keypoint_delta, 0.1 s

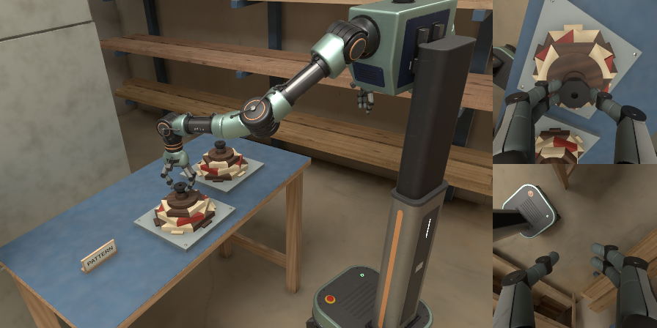R 517 700 1681, 0 100 0, -12 0 99, 48, tips 0 -33 146, 12 32 147, -12 32 147. L -276 735 1141, -1 100 -1, -98 0 19, 41, tips 0 30 146, 12 -27 147, -12 -28 147. Base. Camera 883, -3 50 87, 100 6 0

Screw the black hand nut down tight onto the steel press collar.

R500500500500500496499500505t500501500i500500500m500500500 L500500500515501499485500502t500493499i500504499m500506499 B500500500
